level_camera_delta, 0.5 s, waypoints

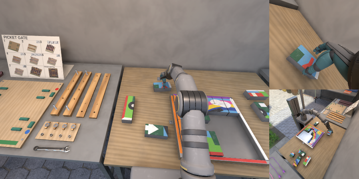R 194 611 665, 0 100 0, -7 0 100, 70, tips 13 -2 105, 17 81 106, 3 81 106. Base. Camera 669, 0 71 70, 100 0 0

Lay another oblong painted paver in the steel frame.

R501528499500500500492t500502500i500494500m500494500 B500500500
